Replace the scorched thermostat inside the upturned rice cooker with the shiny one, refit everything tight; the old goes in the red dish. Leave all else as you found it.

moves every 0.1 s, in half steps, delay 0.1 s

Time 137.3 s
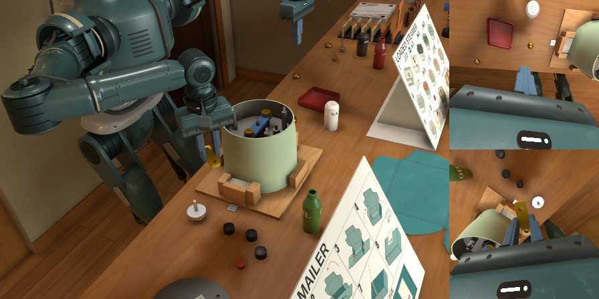C537 R477651434500600500404500472021e406592409 L543631547500600500437500422000e525586619

R426570418500548500500e412526498
R434582425500548500500e425528503
R441596432499548502500e442528504
R453606444500548500500e465526505
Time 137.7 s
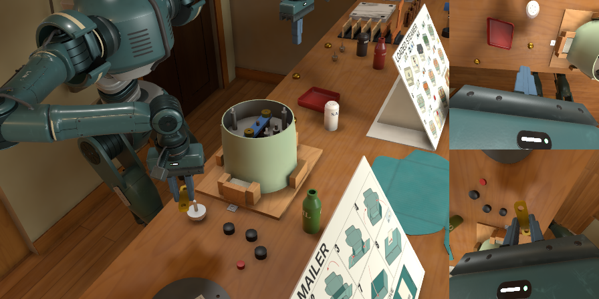C537 R462668418500600500400500507021e389598409 L543631547500600500437500422000e525586619

R465614459498546499500
R476612471498542499500
R488594485500532500500
R496568494500522500500
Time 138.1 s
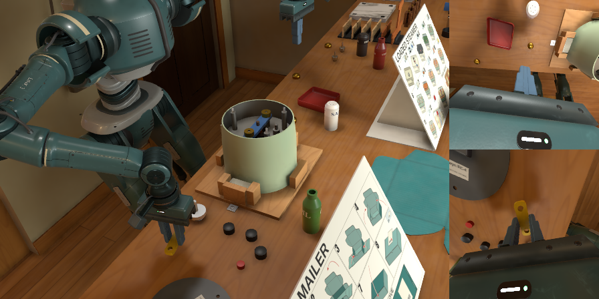C537 R457691411500600500407499536021e389603409 L543631547500600500437500422000e525586619

R501540498
R500520500
hold
hold
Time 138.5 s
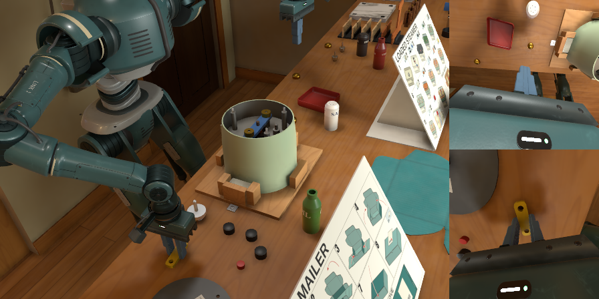C537 R457696411500600500408500540021e390605409 L543631547500600500437500422000e525586619

R500500500500500500500
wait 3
R500500500500500500513
hold
hold
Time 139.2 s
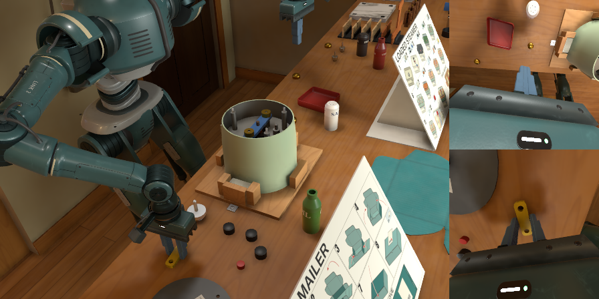C537 R457696411500600500408500540034e390605409 L543631547500600500437500422000e525586619

hold
R503490503
R509462511
R519434525
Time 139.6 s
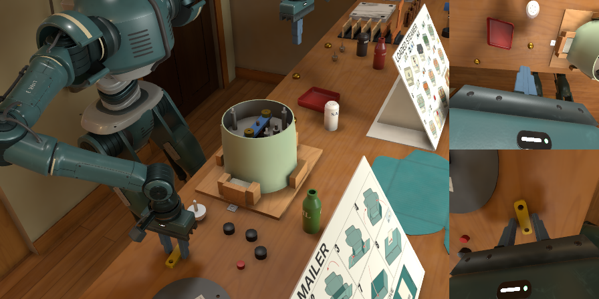C537 R457693412500600500408500540034e390604409 L543631547500600500437500422000e525586619

R537416546
R551410563500502500500
R558408574
R561410577502502501500e564470498 Le501500498
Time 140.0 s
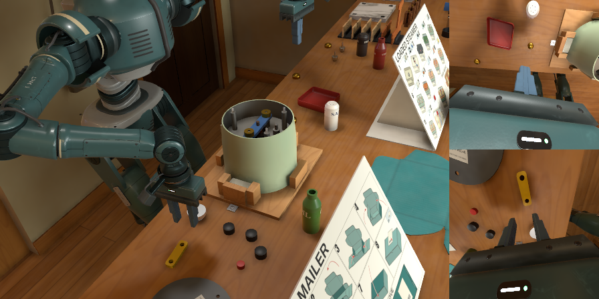C537 R467674424500600500409501541034e395600408 L543631547500600500437500422000e525586619

R562416580502502501500
R564420580500502500500
R565420585500502500500
R566424585
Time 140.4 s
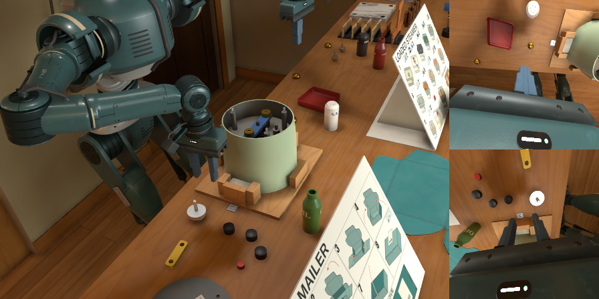C537 R480657441500600500409500542034e412594409 L543631547500600500437500422000e525586619

R570428587502502501500e596462528
R571436589502504501500e597462537
R571444591e600464548
R566464585500502500500
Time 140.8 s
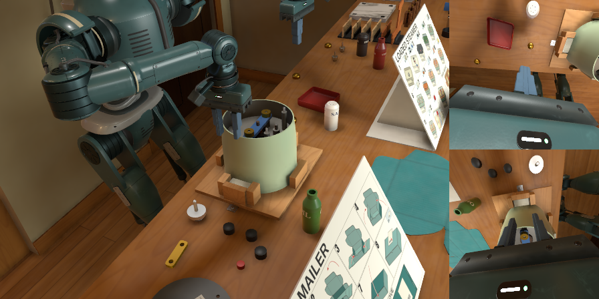C537 R495643460500600500410500544034e433586417 L543631547500600500437500422000e525586619

R551492563
R533516540
R515526518
R504520506
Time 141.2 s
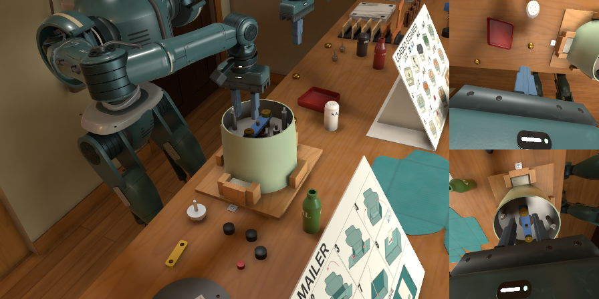C537 R503644470499600500411500545034e444586423 L543631547500600500437500422000e525586619

R502510501
hold
hold
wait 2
R501528498500512500500
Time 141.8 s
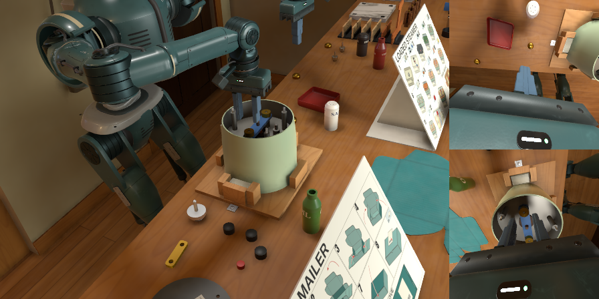C537 R503645470500600500411500545034e444586423 L543631547500600500437500422000e525586619

R501552498500522500500
R499556497500516500500
R501538498
R500518500
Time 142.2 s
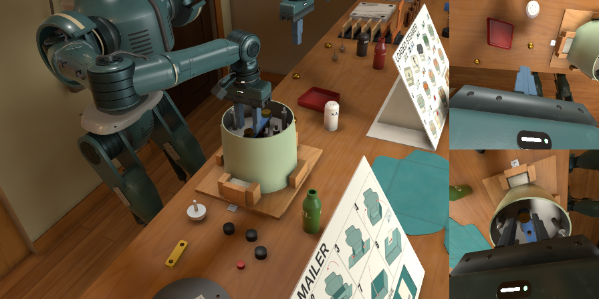C537 R503654469500600500416500553034e444591423 L543631547500600500437500422000e525586619

R500506500
hold
hold
R500500500500502500466
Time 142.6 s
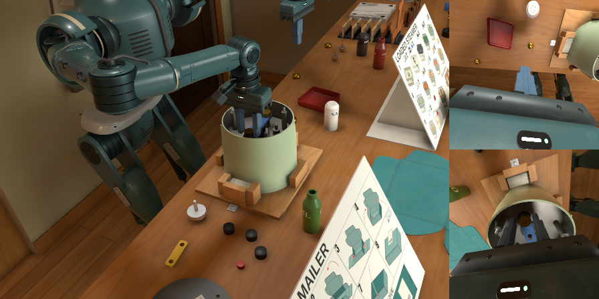C537 R503656469500600500415500553034e444591423 L543631547500600500437500422000e525586619

hold
R500500500500500500500
hold
R500500500500474500500
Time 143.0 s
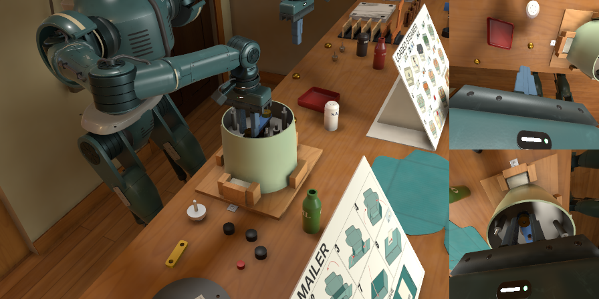C537 R503656469500600500416500554024e444591423 L543631547500600500437500422000e525586619

R500500500500426500500
R500500500500390500500
R500500500500380500500
R500500500500378500500e500500500
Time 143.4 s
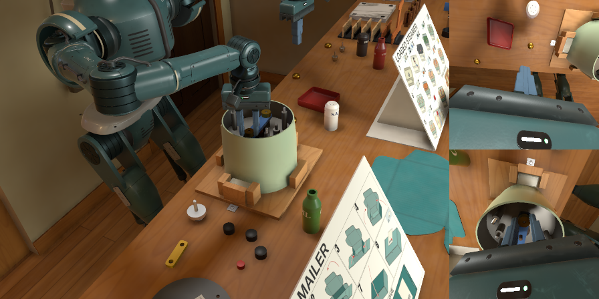C537 R503656469500600500401500490024e444593423 L543631547500600500437500422000e525586619

R500500500500380500500
R500500500500380500500
R500500500500378500500
R500500500501378498500
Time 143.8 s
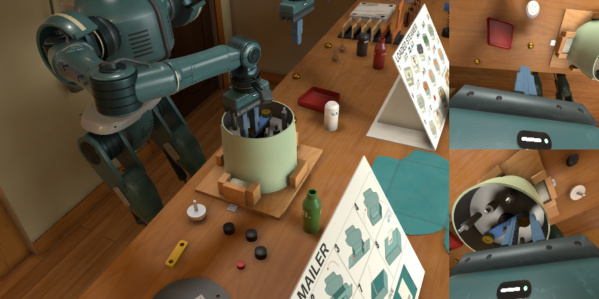C537 R503656469499600500444500417024e445593423 L543631547500600500437500422000e525586619

R500500500501378498500
R498500499500376500500e500500500
R498500499500378500500
R499500497500378500500
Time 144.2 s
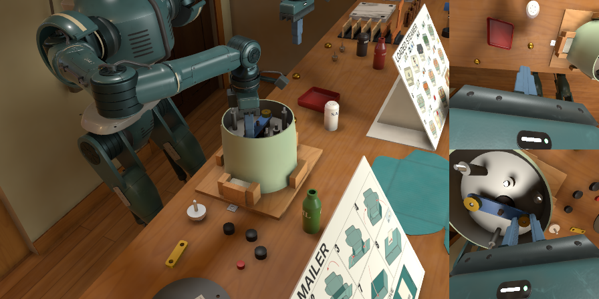C537 R503656470500600500529500404024e445594423 L543631547500600500437500422000e525586619

R499500497500378500500
R499500497500378500500e500500500
R499500497500380500500
R501500498500378500500
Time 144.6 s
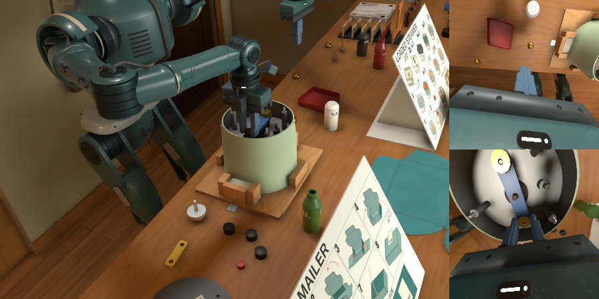C537 R503656470500600500588500452024e445594423 L543631547500600500437500422000e525586619

R501500498500380500500
R501500498500380500500
R501500498501380498500e500500500
R501500498501378498500
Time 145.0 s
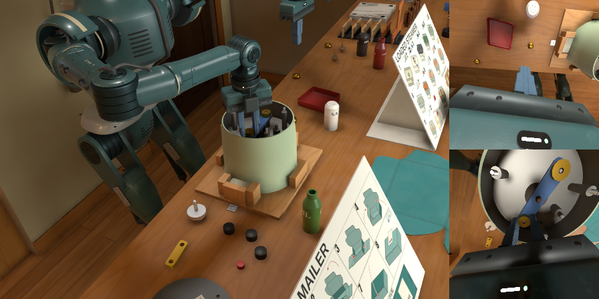C537 R503656470500600500588500547024e445595423 L543631547500600500437500422000e525586619

R501500498500380500500
R501500498500378500500
R501500498501378498500
R501500498500380500500
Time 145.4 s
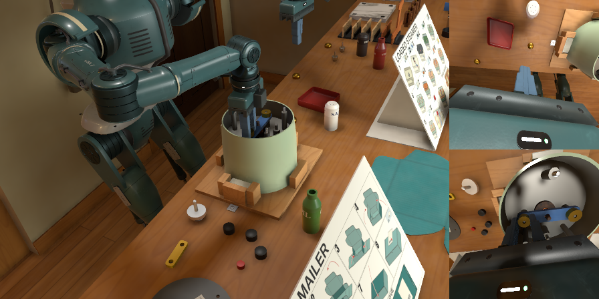C537 R503655470500600500520500598024e444596422 L543631547500600500437500422000e525586619

R501500498500380500500e498494499
R501500498500404500500
R501500498500450500500
hold
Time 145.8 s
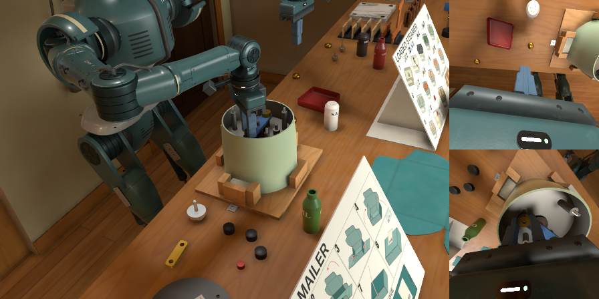C537 R503655469500600500457500590024e444595423 L543631547500600500437500422000e525587619

hold
R501500498500504500510
R500500500500516500500
R500500500500556500500
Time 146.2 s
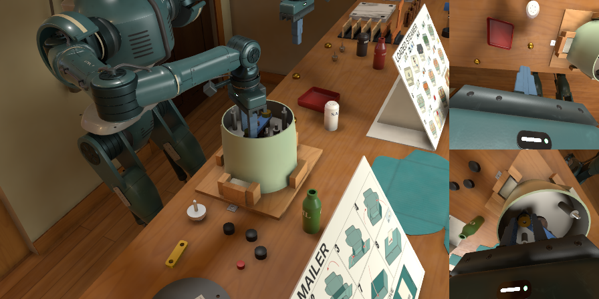C537 R503655469500600500460500592034e444595422 L543631547500600500437500422000e525587619

R499500502500596500500
R500500500500618500500
R500500500500624500500
R500500500500622500500
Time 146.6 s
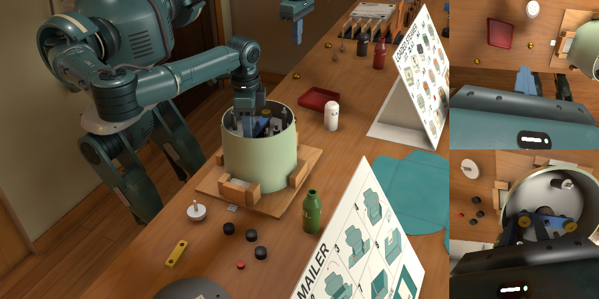C537 R503655469500600500537500593034e444595423 L543631547500600500437500422000e525587619

R499500502500622500500
R499500502500622500500e500492500
R500500500500622500500
R500500500500624500500
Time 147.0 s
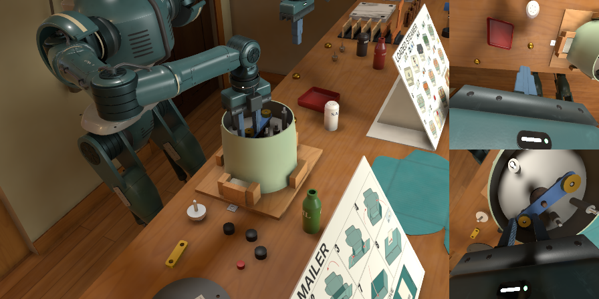C537 R503655469500600500591500542034e444595423 L543631547500600500437500422000e525586619

R500502500500624500500
R500500500500622500500
R500498500500624500500
R500500500500624500500e498492499
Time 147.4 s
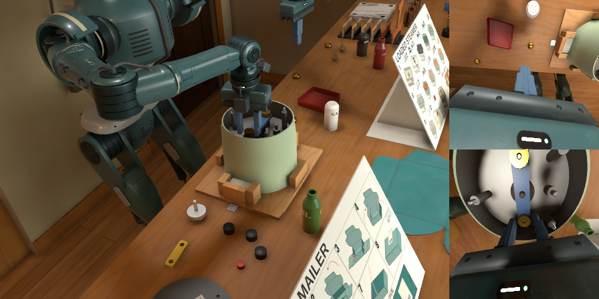C537 R503655470500600500584500445034e445595423 L543631547500600500437500422000e525586619

R500500500500624500500
R500500500500622500500
R500498500500620500500
R500500500500624500500
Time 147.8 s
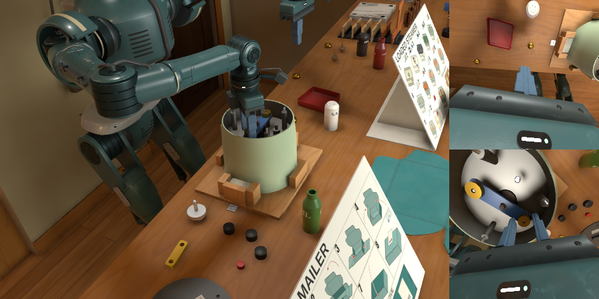C537 R503655469500600500521500402034e445594423 L543631547500600500437500422000e525586619

R500500500500624500500
R500500500500624500500e498490499
R500500500500624500500
R500500500500622500500
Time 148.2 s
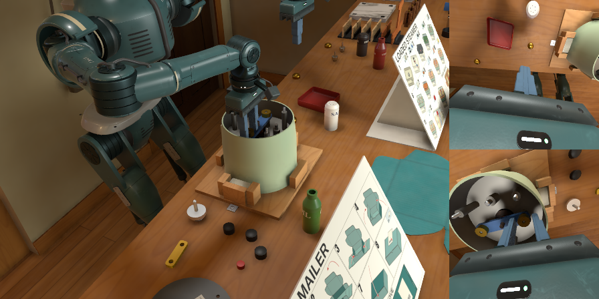C537 R503655469500600500428500430034e444592423 L543631547500600500437500422000e525586619

R500500500500614500500
R500500500500574500500
R500500500
hold
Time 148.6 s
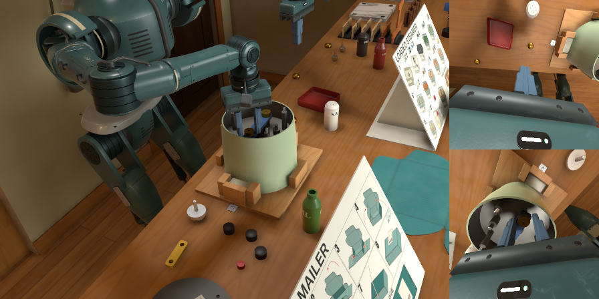C537 R503655469500600500402500478034e444592423 L543631547500600500437500422000e525586619

hold
R500500500500496500466
R502500501500484500500
R502500501500444500500
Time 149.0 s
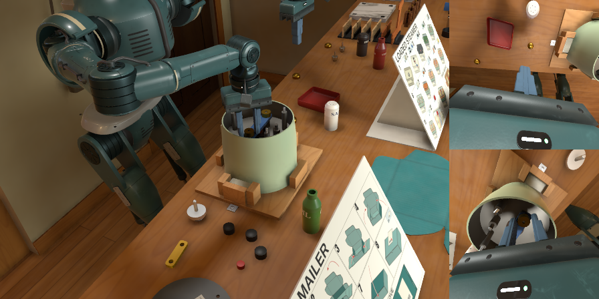C537 R503655469500600500404500473024e444592423 L543631547500600500437500422000e525586619

R500500500500404500500
R500500500500382500500
R500500500500378500500e500498500
R500500500500378500500
